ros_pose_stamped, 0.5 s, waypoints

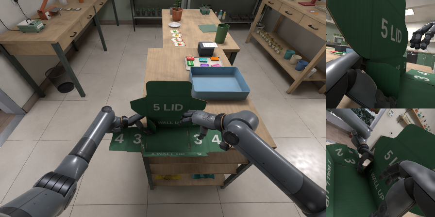R 484 -120 894, 17 24 -96, 58 76 29, 83, tips 17 -3 124, 28 97 125, 6 96 124, -17 96 121. L 565 45 805, -23 -81 -55, -73 51 -45, 52, tips 25 -15 123, 27 -83 125, 6 -83 125, -16 -82 121. Base. Head 0 49. Camera 124 0 1438, 66 0 -75, 0 -100 0
right_pose: {position: {x: 0.4843, y: -0.1203, z: 0.8940}, orientation: {x: 0.318, y: 0.937, z: 0.142, w: 0.041}}
right_gripper: {position: 0.0828}
right_thumb: {thumb_x: 0.0169, thumb_y: -0.0026, thumb_z: 0.1238}
right_index: {index_x: 0.0282, index_y: 0.0973, index_z: 0.1246}
right_middle: {middle_x: 0.0056, middle_y: 0.0962, middle_z: 0.1244}
right_ring: {ring_x: -0.0170, ring_y: 0.0961, ring_z: 0.1206}
left_pose: {position: {x: 0.5647, y: 0.0447, z: 0.8049}, orientation: {x: 0.314, y: -0.821, z: 0.381, w: 0.287}}
left_gripper: {position: 0.0517}
left_thumb: {thumb_x: 0.0250, thumb_y: -0.0147, thumb_z: 0.1235}
left_index: {index_x: 0.0268, index_y: -0.0829, index_z: 0.1248}
left_middle: {middle_x: 0.0056, middle_y: -0.0829, middle_z: 0.1246}
left_ring: {ring_x: -0.0158, ring_y: -0.0824, ring_z: 0.1212}
base: {forward: 0.0000, left: 0.0000, turn_left: 0.000}
head: {pan: 0.000, tilt: 0.850}

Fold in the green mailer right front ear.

right_pose: {position: {x: 0.4431, y: -0.1562, z: 0.9053}, orientation: {x: 0.500, y: 0.831, z: 0.244, w: -0.027}}
right_gripper: {position: 0.0659}
right_thumb: {thumb_x: 0.0170, thumb_y: 0.0127, thumb_z: 0.1241}
right_index: {index_x: 0.0270, index_y: 0.0870, index_z: 0.1250}
right_middle: {middle_x: 0.0056, middle_y: 0.0910, middle_z: 0.1244}
right_ring: {ring_x: -0.0169, ring_y: 0.0907, ring_z: 0.1206}
left_pose: {position: {x: 0.5630, y: 0.0427, z: 0.7917}, orientation: {x: 0.311, y: -0.824, z: 0.384, w: 0.276}}
left_gripper: {position: 0.0317}
left_thumb: {thumb_x: 0.0182, thumb_y: -0.0220, thumb_z: 0.1233}
left_index: {index_x: 0.0255, index_y: -0.0689, index_z: 0.1234}
left_middle: {middle_x: 0.0056, middle_y: -0.0721, middle_z: 0.1247}
left_ring: {ring_x: -0.0143, ring_y: -0.0684, ring_z: 0.1211}
